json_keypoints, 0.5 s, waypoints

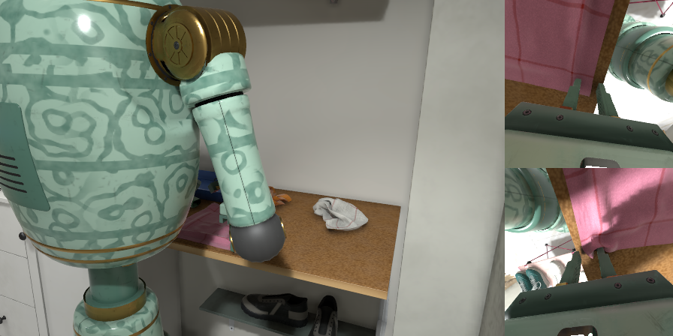R 278 -113 22, 0 1 -100, 98 20 0, 30. L 233 100 22, 0 -1 -100, -98 -20 0, 30. Base. Camera -384 -652 440, 77 58 -25, 60 -80 1
{"right": {"points": [278.3, -114.2, 141.7, 253.5, -118.3, 21.7, 302.9, -108.2, 21.7]}, "left": {"points": [232.9, 100.7, 142.0, 209.0, 94.9, 21.9, 257.7, 104.9, 22.1]}, "base": [0.0, 0.0, 0.000]}

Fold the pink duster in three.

{"right": {"points": [277.0, -114.8, 181.9, 252.2, -120.8, 61.9, 300.9, -107.9, 61.8]}, "left": {"points": [231.7, 101.2, 183.2, 207.4, 97.5, 63.2, 256.7, 104.4, 63.3]}, "base": [0.0, 0.1, 0.000]}
